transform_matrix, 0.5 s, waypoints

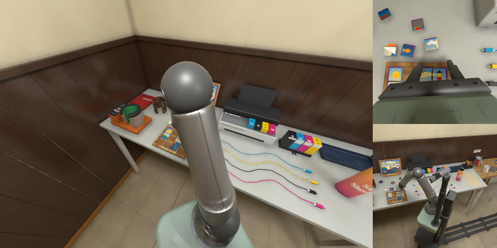R 512 -87 77, 42 -38 -82, -67 -74 0, 63. Base. Head -21 45. Camera 8 121 678, 66 -25 -71, -36 -93 0
matrix: 0.613 -0.668 0.422 0.512 -0.549 -0.744 -0.381 -0.087 0.569 0.002 -0.823 0.077; gripper: 0.063
base: 0.000 0.000 0.000
head: -0.367 0.788

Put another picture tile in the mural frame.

matrix: 0.671 -0.581 0.460 0.585 -0.478 -0.814 -0.331 -0.140 0.567 0.003 -0.824 0.057
